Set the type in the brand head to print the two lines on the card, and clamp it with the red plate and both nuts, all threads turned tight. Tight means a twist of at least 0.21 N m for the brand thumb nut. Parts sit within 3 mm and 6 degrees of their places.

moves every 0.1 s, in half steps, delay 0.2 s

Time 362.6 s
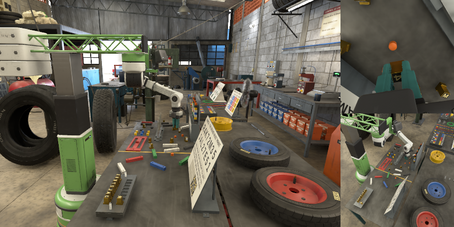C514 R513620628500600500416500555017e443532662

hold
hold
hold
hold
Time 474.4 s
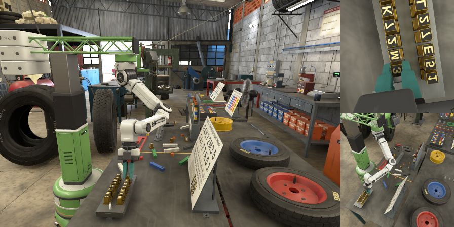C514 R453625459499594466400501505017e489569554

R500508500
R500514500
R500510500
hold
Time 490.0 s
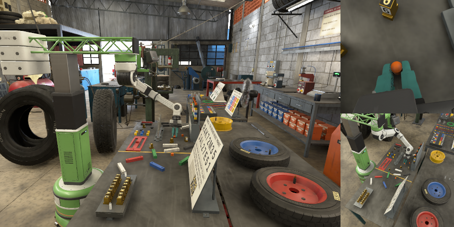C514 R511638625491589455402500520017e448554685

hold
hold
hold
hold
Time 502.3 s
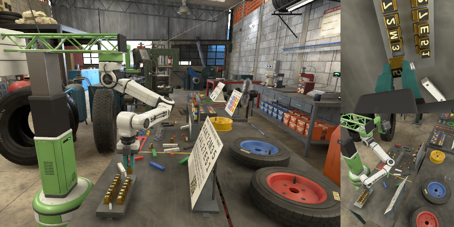C514 R453616465500600500400500504017e493556537

R498534501
R498526501e496508502
R500516500
hold
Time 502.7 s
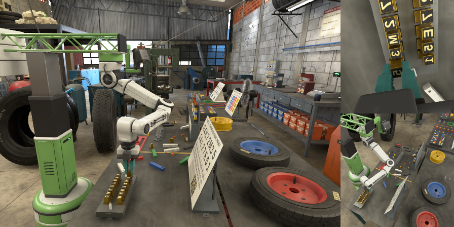C514 R453623465500600500400500504017e492559538

hold
hold
R498500501
R496500500
R496502500500502500500
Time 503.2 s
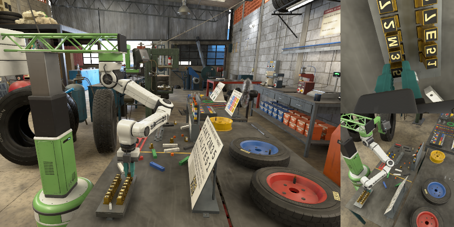C514 R453625465500600500400500504017e491559538

R498502501
R500508500
R500512500
R500510500
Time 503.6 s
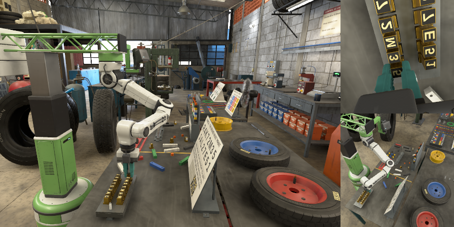C514 R453626465500600500400500505017e491560537

hold
hold
R500502500500500500510
R500502500500500500509
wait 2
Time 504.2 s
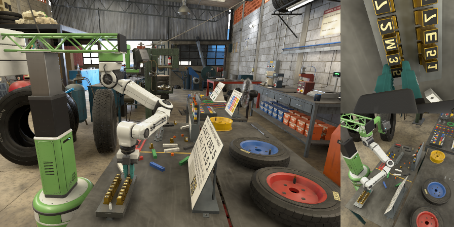C514 R453627465500600500400500505017e491561538

hold
hold
R500492500
R500480500
R501466506500498500510
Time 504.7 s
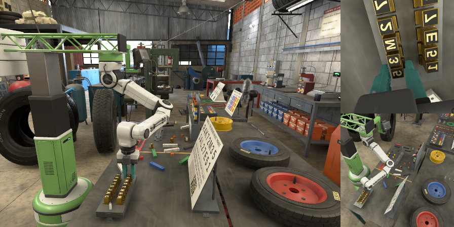C514 R453627465500600500400500505026e491561538

R499456516500494500500
R497458539500484500500e516484528
R496470569500474500500
R498486599500464500500
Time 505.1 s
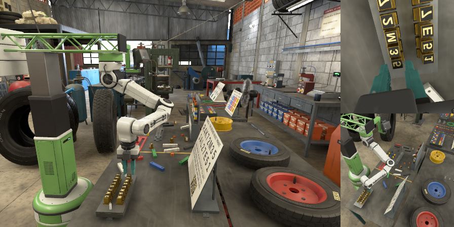C514 R453620467500600500400500502032e493558541

R498498619500456500500
R498506628502452499500e499522625
R497508631502452499500e489520632
R499508630501454502500e479514639
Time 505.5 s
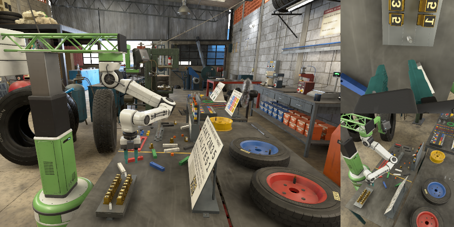C514 R452617489500600499404500474036e495562564

R503506623501456502500e471506641
R506506622503456501500e461496642
R508506625502458499500e444484650
R508506625502460499500e433472653
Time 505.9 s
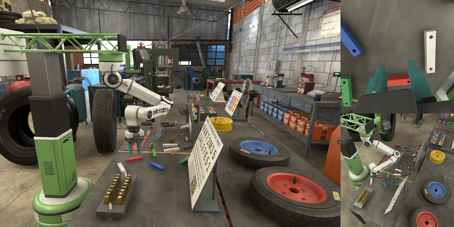C514 R453619516500600499418500443036e488563594

R510506620501462502500e421458648
R510506611501466502500
R509504605500470500500
R506502598502474499500
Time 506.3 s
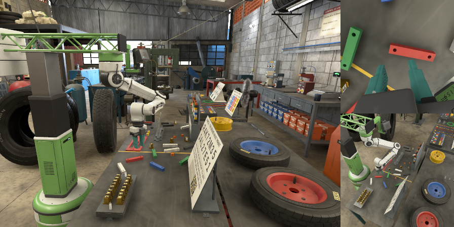C514 R455620542500600500438500421036e472555626

R502502590503478501500
R499502585501478502500
R493502586500478500500
R482502587500478500500
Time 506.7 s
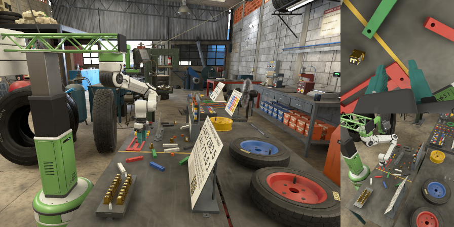C514 R456621562500600500454500411036e451543645

R473504587500476500500e362462546
R466504581500474500500e355468536
R458504578500472500500e365460520
R458508569500474500500e386456509
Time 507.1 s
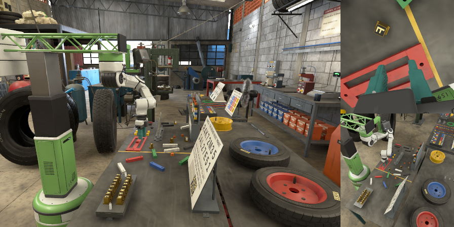C514 R451622581500600500471500404036e423533656

R463514556500476500500e412464503
R472518538500484500500e438484497
R484518521502490499500e466498499
R494512510e487506497
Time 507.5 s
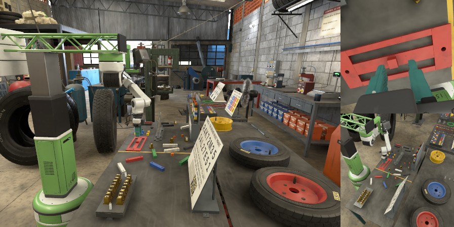C514 R443624595500600500489500401036e403526657

R499506503501498502500
hold
R500500500500500500500
hold
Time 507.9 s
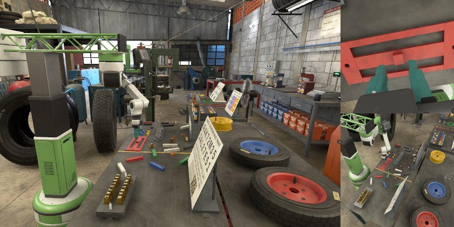C514 R442626597500600500492500400036e402527657

hold
hold
R499522498
R500546496
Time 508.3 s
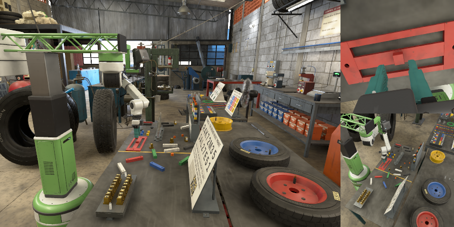C514 R442626597500600500492500400036e401527657

R500548496500498500500
R499536498500498500464
R500524500
R499516498
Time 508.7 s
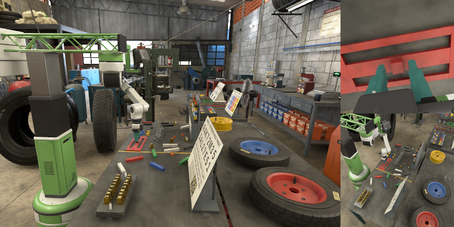C514 R442635596500600500493500400036e402535656

hold
hold
hold
hold
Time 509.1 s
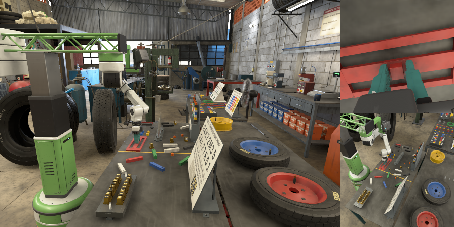C514 R441637596500600500493500400020e402537655

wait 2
R500488500
R500474500
R503454492
R508442480
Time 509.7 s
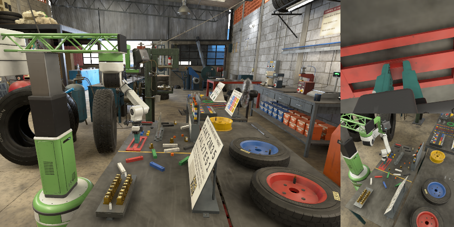C514 R441636596500600500493500400020e402535656

R517450467
R524468453
R531480436
R533486426
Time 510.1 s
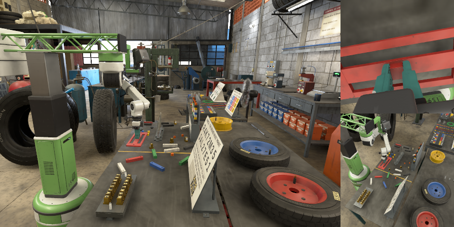C514 R444626591500600500493500400020e408535656

R533490422
R528492421
R522492418
R514490415
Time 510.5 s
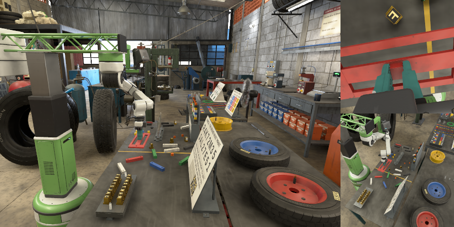C514 R451624575500600500493500400020e427551651

R504490413
R498492414499498498500e578570428
R493492414e589552423
R490490416e608528416
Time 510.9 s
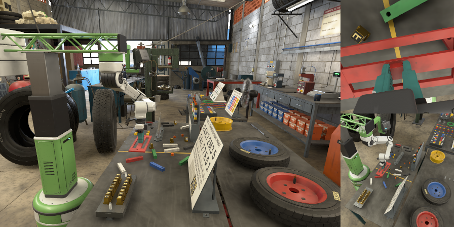C514 R453622557500600501493501400020e445567637

R487490410e621512402
R486488404e623502384
R486488400498500501500e616492369
R486488400e606480363
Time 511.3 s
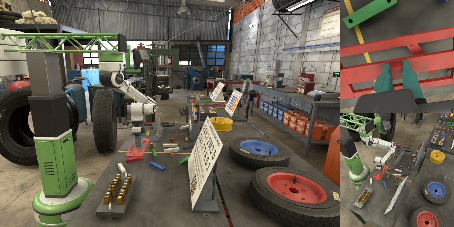C514 R451621538500600501494501400020e470571615

R486488400e595468358
R488486399e570472361
R489486401e536494378
R491488404e518502391
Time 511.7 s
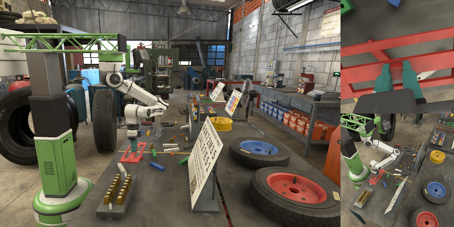C514 R448619517500600501494501400020e489567585

R494492405e521482389
R496492402500502500500e518474391
R497490399498504501500e502484396
R497490399497506499500e493490405
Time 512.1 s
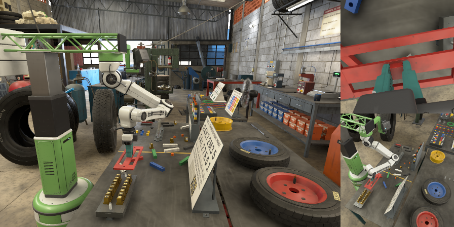C514 R447617499500600501494501400020e493566567

R499492398e488490408
R499492398e485486410
R499492398500496500500e480488414
R502492399500494500500e476484416
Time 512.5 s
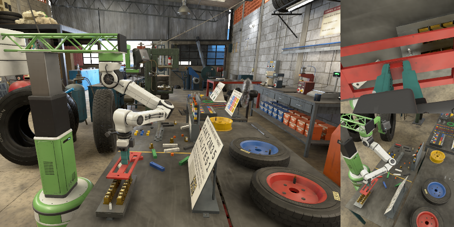C514 R446616474500600501491501400020e491562540

R501494406497496499500e475484426
R501498417497496499500e475486436
R503508434e478492451
R504516454e481498467
